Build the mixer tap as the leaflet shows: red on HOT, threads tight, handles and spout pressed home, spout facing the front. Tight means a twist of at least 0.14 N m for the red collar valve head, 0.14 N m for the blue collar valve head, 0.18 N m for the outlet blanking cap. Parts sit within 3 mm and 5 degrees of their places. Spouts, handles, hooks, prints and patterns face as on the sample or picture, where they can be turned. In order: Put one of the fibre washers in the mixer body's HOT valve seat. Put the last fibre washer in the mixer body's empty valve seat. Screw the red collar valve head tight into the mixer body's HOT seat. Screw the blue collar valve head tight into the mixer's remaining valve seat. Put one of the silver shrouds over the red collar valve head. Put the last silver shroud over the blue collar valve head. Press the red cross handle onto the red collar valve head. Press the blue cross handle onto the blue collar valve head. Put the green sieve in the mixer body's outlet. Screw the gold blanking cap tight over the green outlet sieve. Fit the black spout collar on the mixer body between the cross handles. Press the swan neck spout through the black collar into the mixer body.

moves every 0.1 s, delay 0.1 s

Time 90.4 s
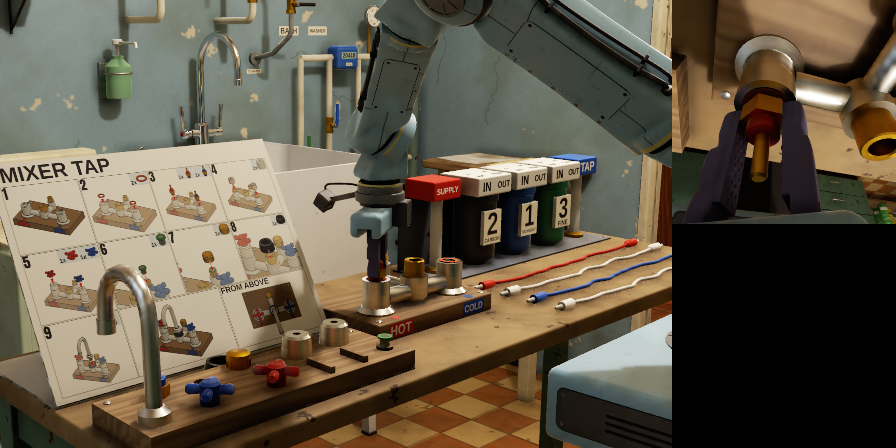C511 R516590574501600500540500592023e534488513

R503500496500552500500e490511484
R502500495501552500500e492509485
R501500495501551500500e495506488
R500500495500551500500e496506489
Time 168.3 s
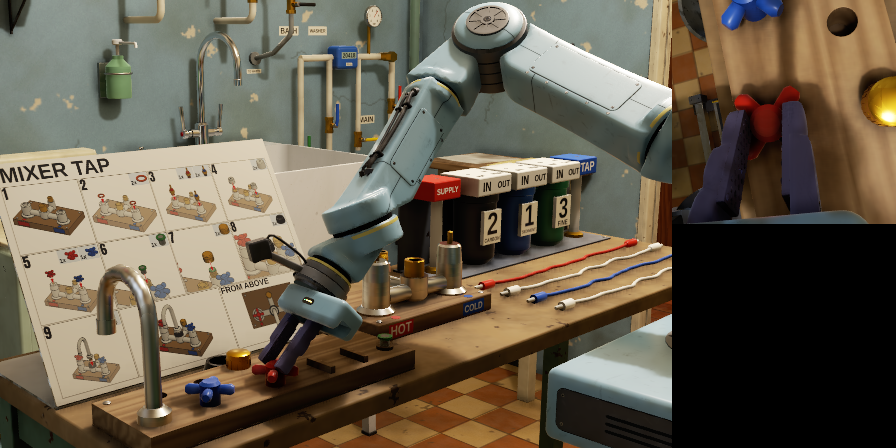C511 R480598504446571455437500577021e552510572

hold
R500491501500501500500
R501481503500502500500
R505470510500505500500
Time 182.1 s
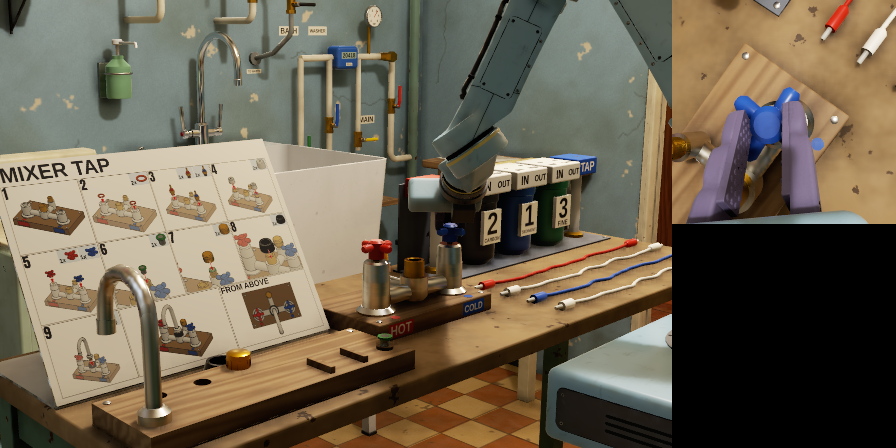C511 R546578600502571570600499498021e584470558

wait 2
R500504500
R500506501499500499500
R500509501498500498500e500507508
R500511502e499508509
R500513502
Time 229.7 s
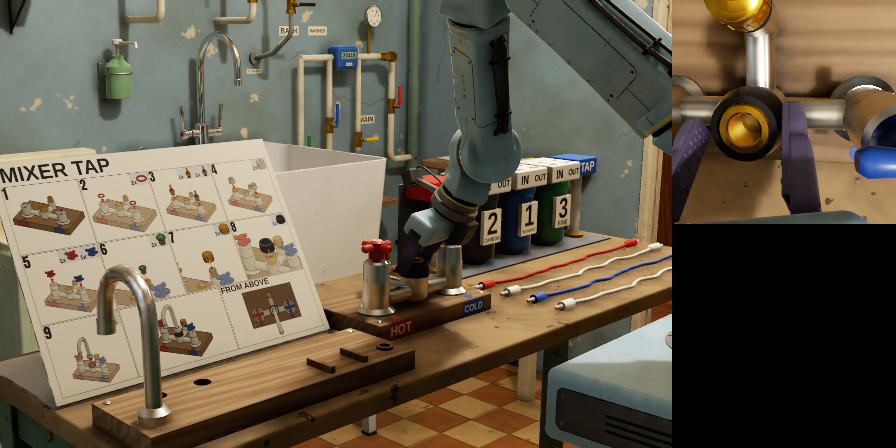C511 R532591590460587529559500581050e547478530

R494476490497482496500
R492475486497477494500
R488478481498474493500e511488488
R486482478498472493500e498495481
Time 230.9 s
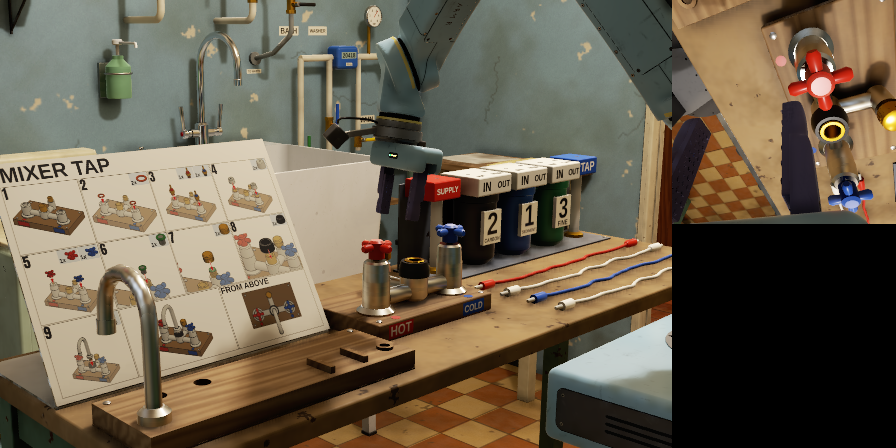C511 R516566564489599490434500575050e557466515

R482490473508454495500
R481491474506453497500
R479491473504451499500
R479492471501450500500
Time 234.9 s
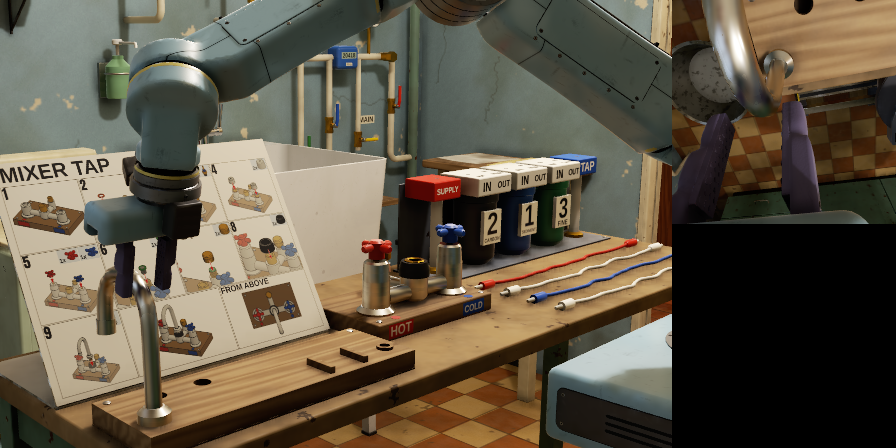C511 R454570480489599512573500568033e532489499

R501510498487500489500
R500515498491500492500
R499520498
R499520497499500499500
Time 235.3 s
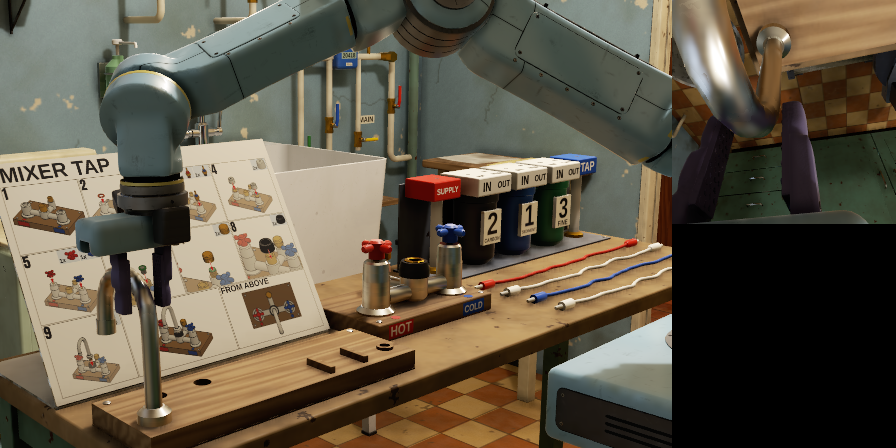C511 R454575479502600496573501568033e527497505

R499517498
R499510500
hold
R500500500
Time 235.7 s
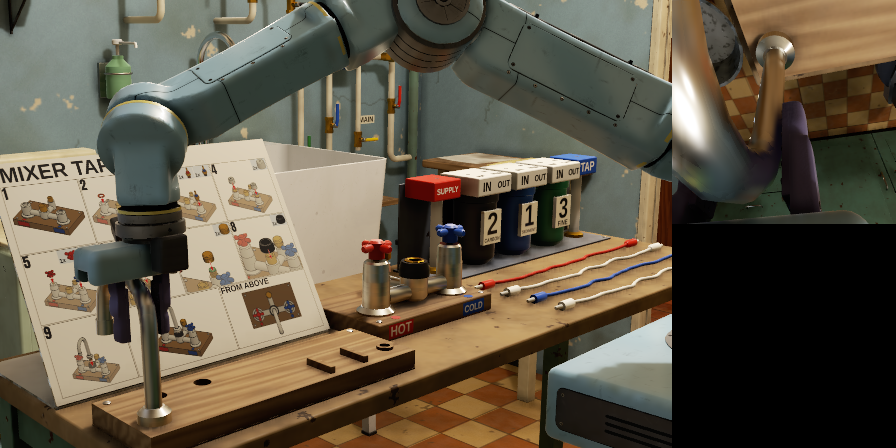C511 R454581479503600496573501568033e525501505

hold
R500500500500500500466
hold
hold
hold
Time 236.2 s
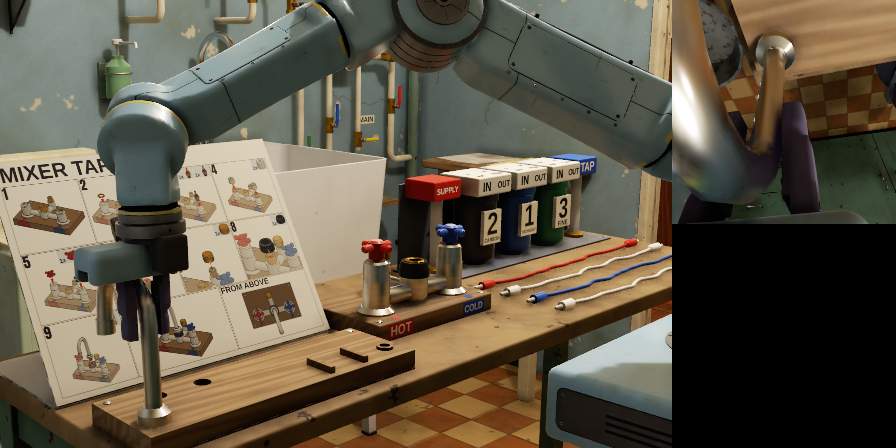C511 R454581479503600496573501568019e525501505

hold
hold
hold
hold
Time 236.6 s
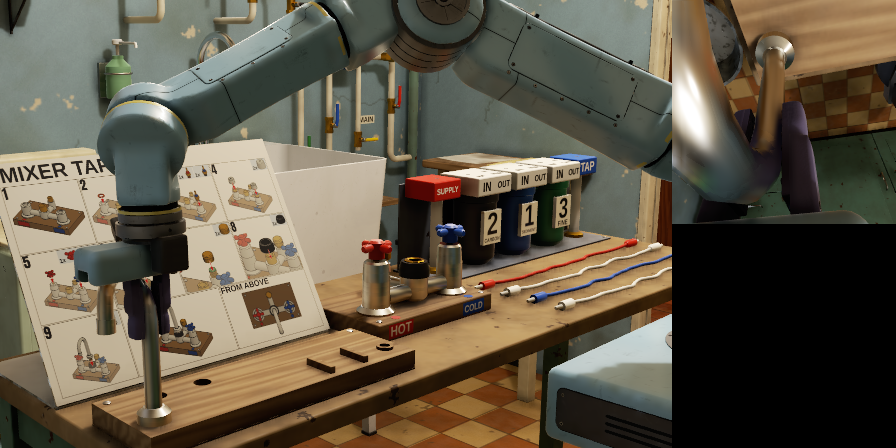C511 R454581479503600496573501568017e525501505

R500491500
R500481500
R500472500500501500500
R501469502500504500500
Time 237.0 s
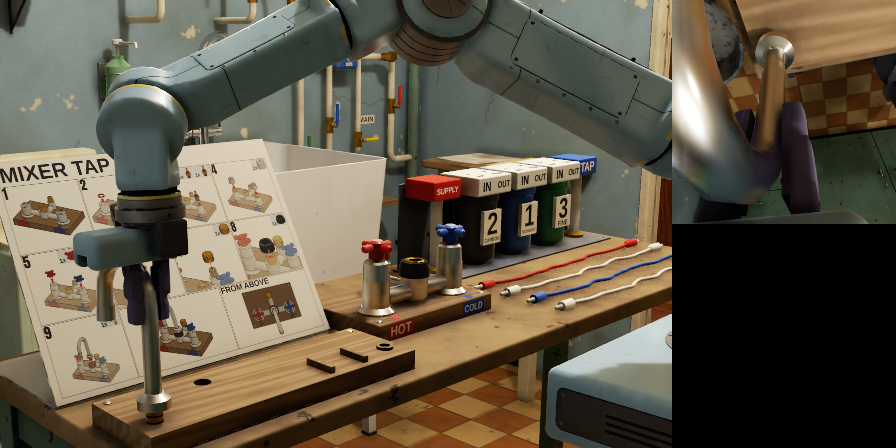C511 R454576479503600496573501568017e526499505

R509464512501512500500
R518462524501520500500
R523465533500525500500
R526471538500528500500
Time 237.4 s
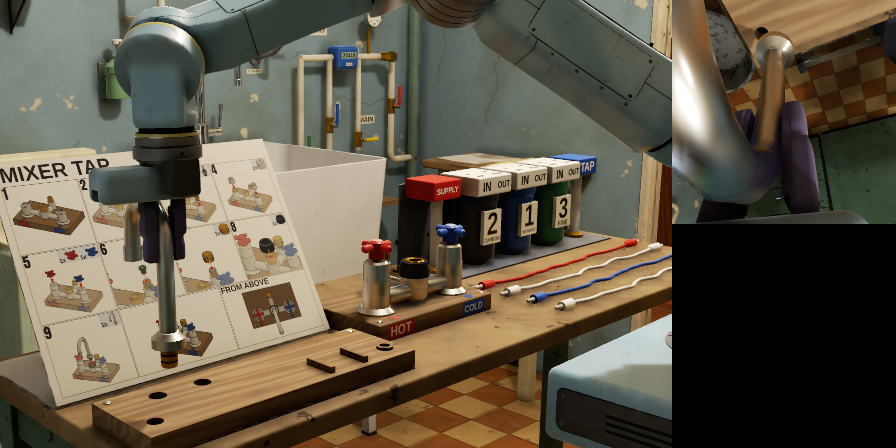C511 R459561485502600496586500551017e532489507

R528475540501531500500
R528477539501533500500
R528479540501534500500
R529481541501536500500e531474504
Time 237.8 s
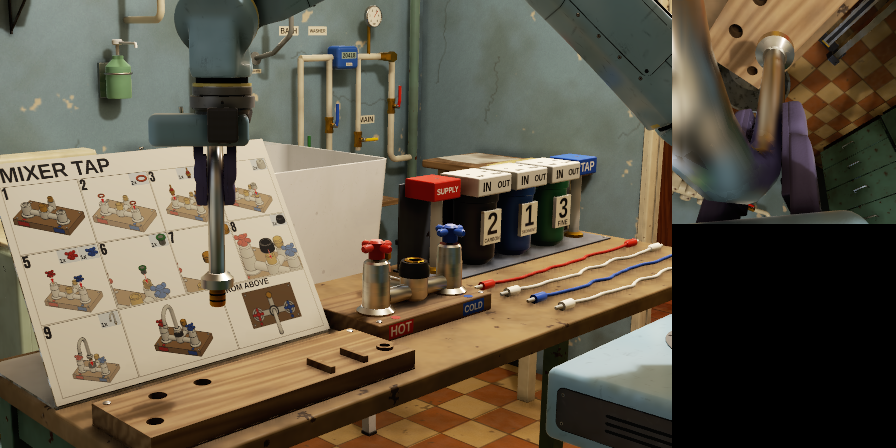C511 R469551500500600496599500512017e546475514

R530483542501537499500e529478502
R530484542501538499500
R530485543501539499500
R530487543501540499500
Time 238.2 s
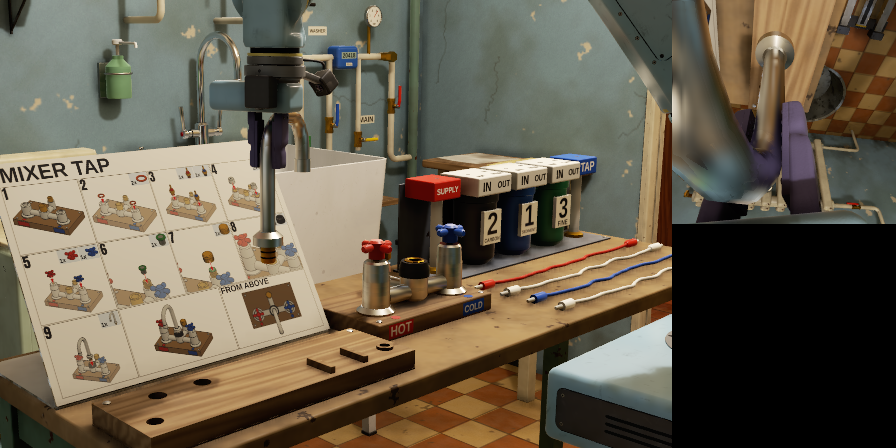C511 R483543521499600498587500451017e559465516

R531489543501540499500
R530491543501539499500
R531492543500540500500
R531495544500540500500
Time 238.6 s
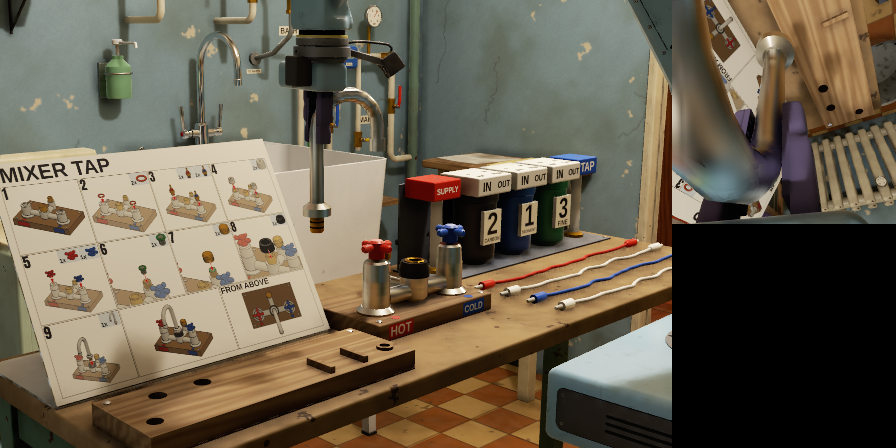C511 R497539539499600500544500410017e569459517

R531497544500538500500
R531500544500537500500
R531504544500536500500
R530508543500534500500
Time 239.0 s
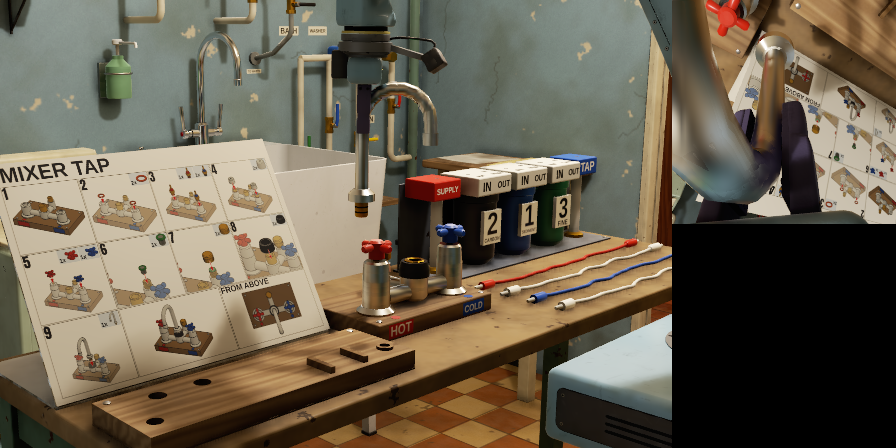C511 R510538559498600500488500401017e576456520

R530515542501532499500
R528521539501530499500
R524527533500527500500
R520532528500523500500
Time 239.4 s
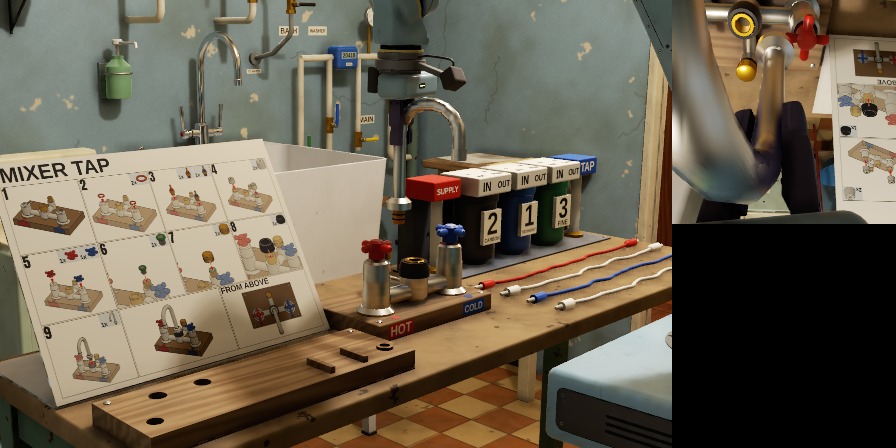C511 R522545576499600501444500417017e577457525

R513528518500516500500
R507521510500511500500
R503511503
hold
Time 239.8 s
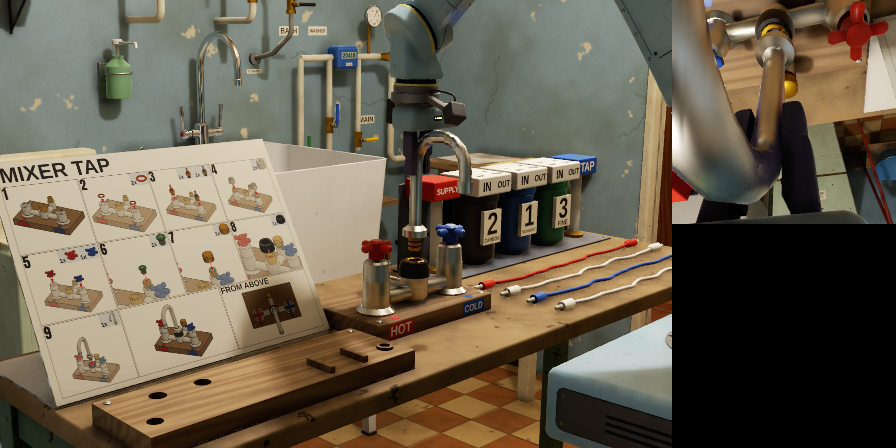C511 R528556583499600501427500432017e573460530

hold
hold
R499504501
R499509502500500499500
R499513502
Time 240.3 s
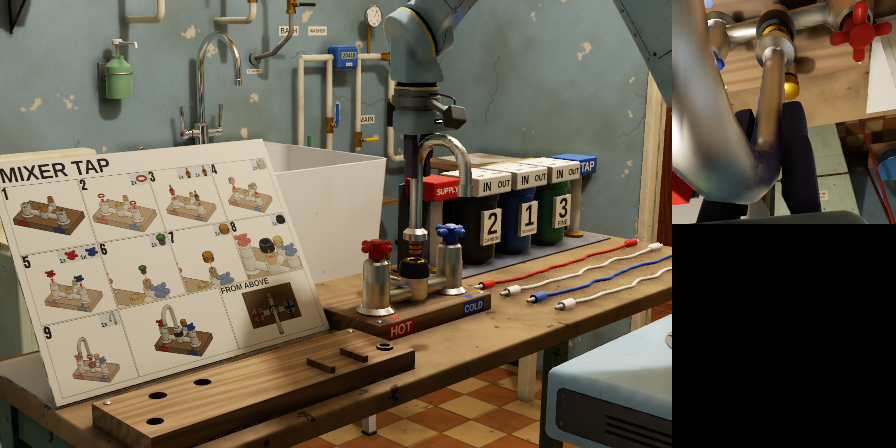C511 R528557583499600501427500432017e572461531

R499513501
R500512500
R501510500
hold
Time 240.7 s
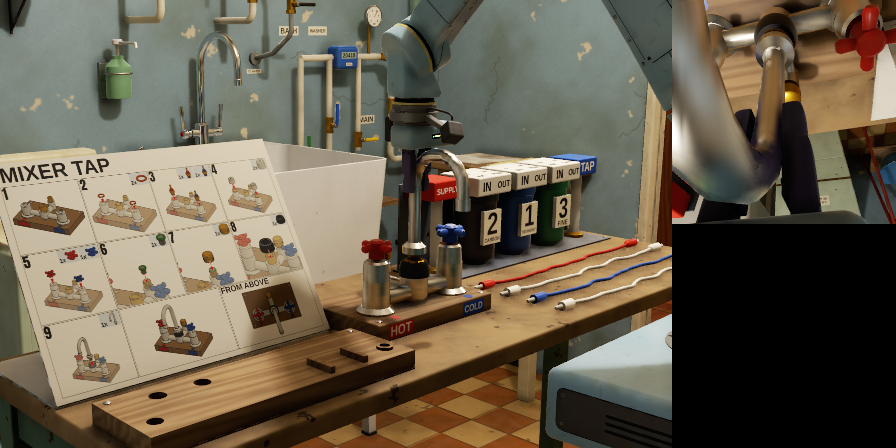C511 R527563584500600501427501432017e570463533

hold
hold
R500504500
R500507500
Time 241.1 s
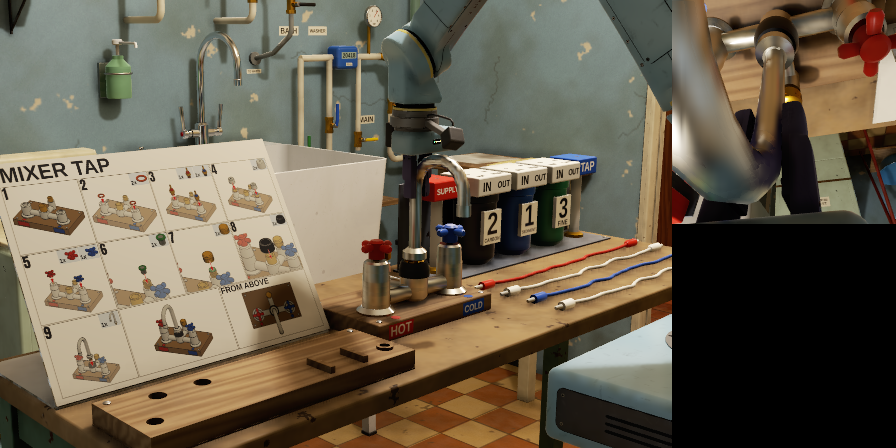C511 R527564584500600501427501432017e569463533

R500509500e494504501
R500512500499500500500e493505502
R499514500
R499516500
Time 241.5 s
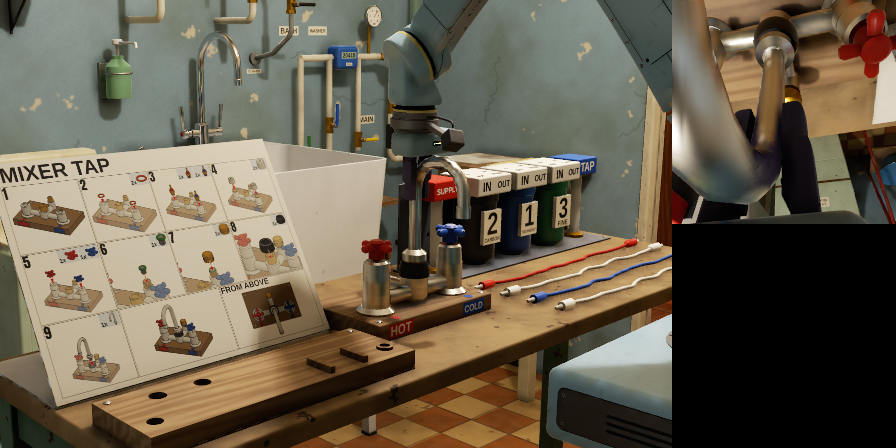C511 R527565584499600501427500432017e568464533

R499517500
hold
R500517500499500500500
hold
R500514500
R500506500500500499500
R500498500
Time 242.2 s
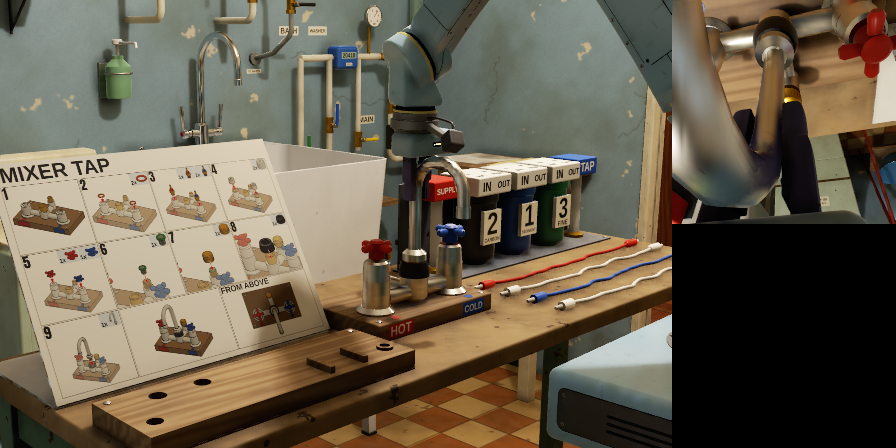C511 R527565584499600501427500432017e568464533

R500497500
R500496500
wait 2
R500497500501500499515
hold
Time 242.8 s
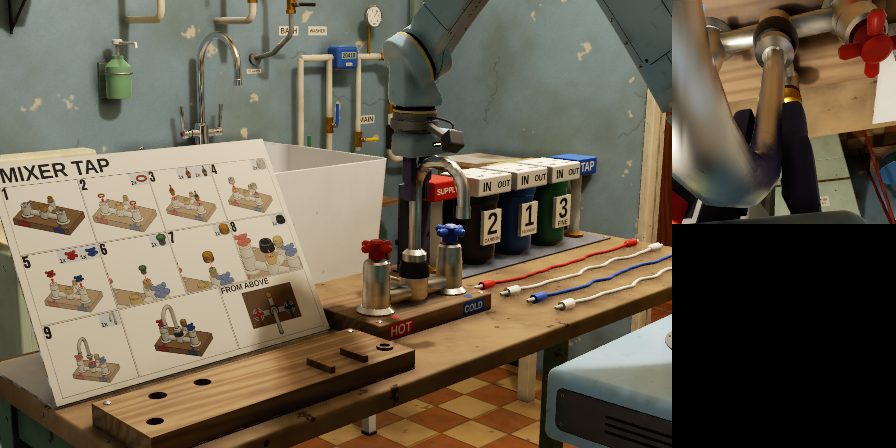C511 R527565584499600501427500432017e569464533

hold
hold
hold
hold
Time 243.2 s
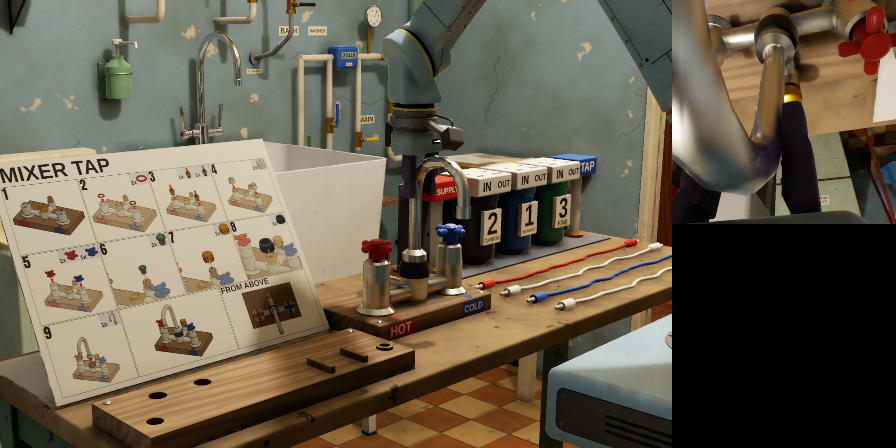C511 R527564584500600502427501432032e569463532

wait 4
R501501500
hold
hold
hold
R499491499500500500518
R498480498
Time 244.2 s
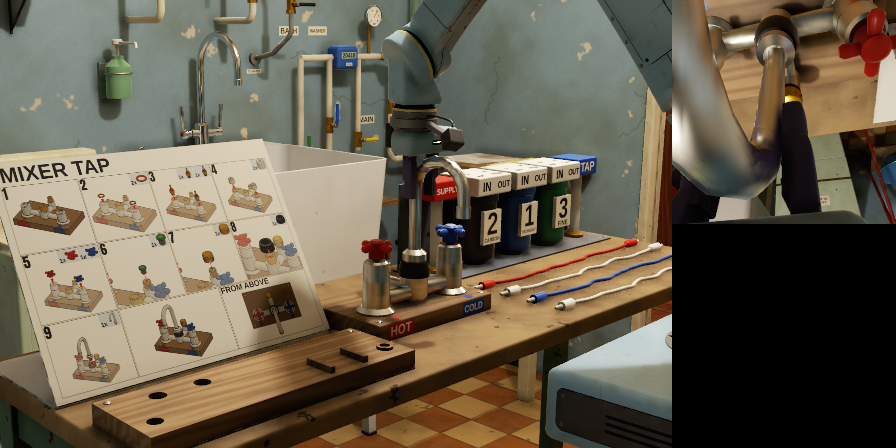C511 R527564584500600502427501432033e568463532

R500468495
R503461490
R508460479
R512464468
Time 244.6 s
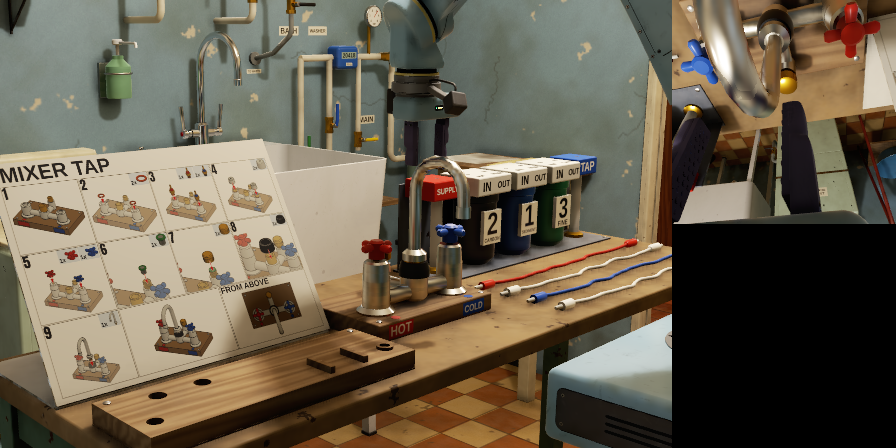C511 R528552581500600502427501432050e574459527

R516472460
R519480455
R519488453
R519494451
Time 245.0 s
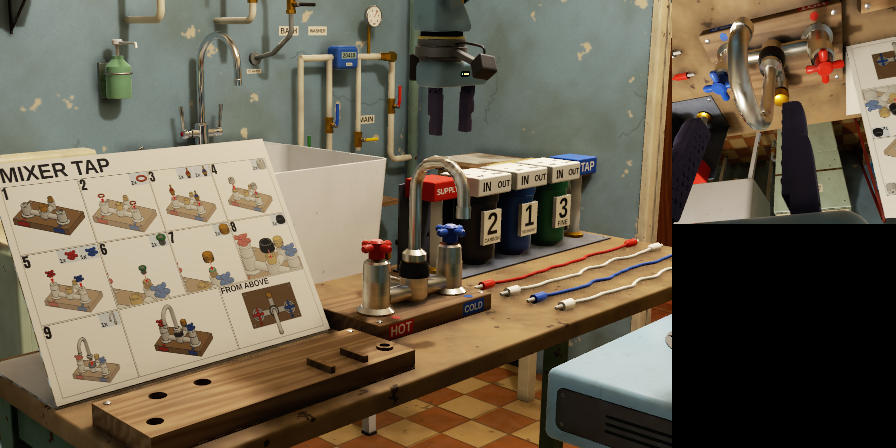C511 R535539563500600502427501432050e589451515

R519498453
R518500456
R514501466
R509501476
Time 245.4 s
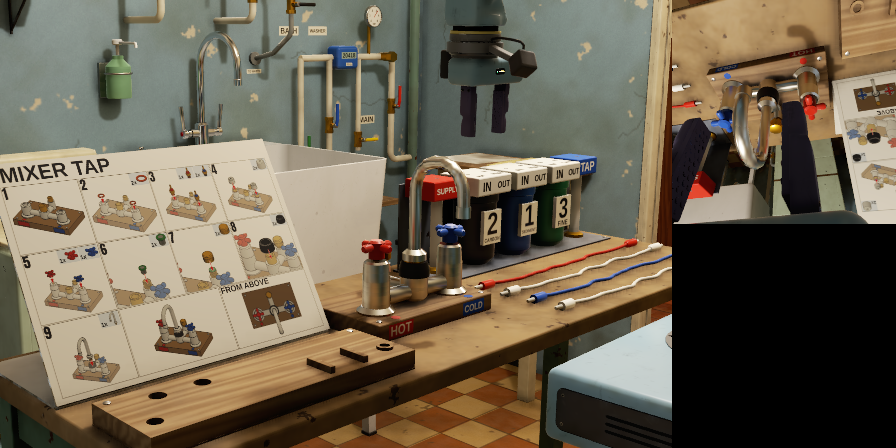C511 R543538543500600503427502432050e604447507

R504501489
hold
hold
R500500500
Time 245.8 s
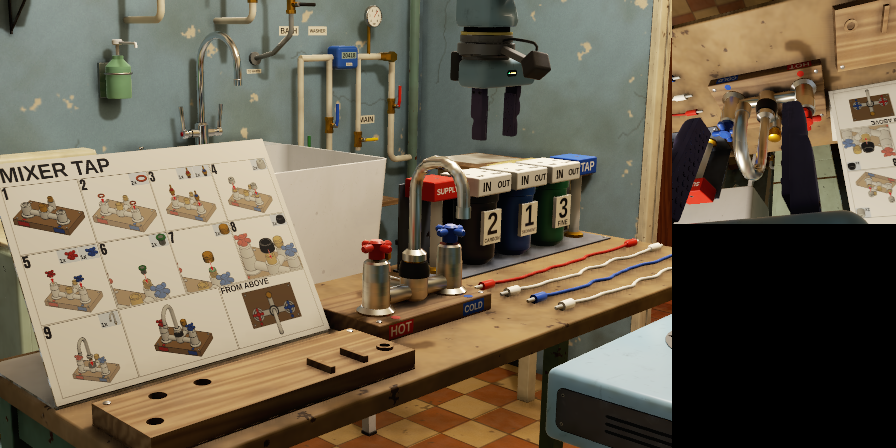C511 R545538539500600502427502432050e608447505

hold
hold
hold
hold
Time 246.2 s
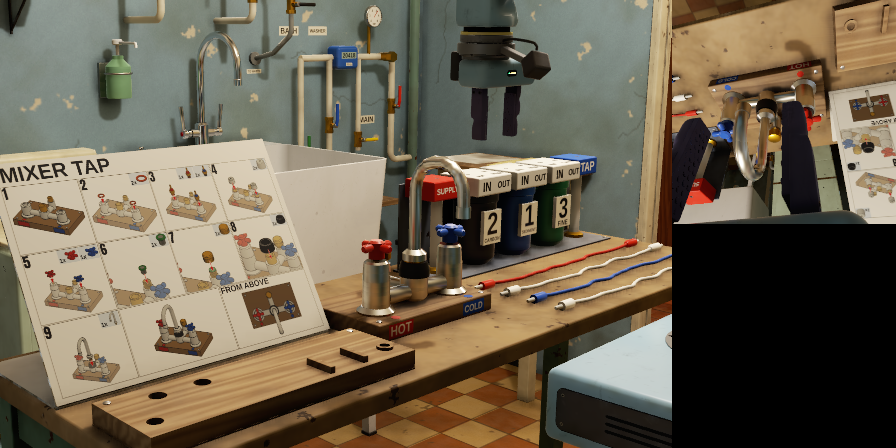C511 R545538539500600502427501432050e608447505

hold
hold
hold
hold
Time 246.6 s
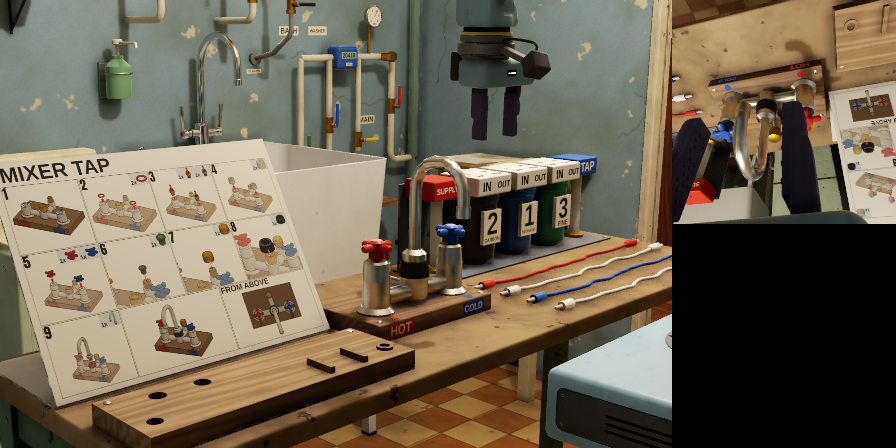C511 R545538539500600502427501432050e608447505

done
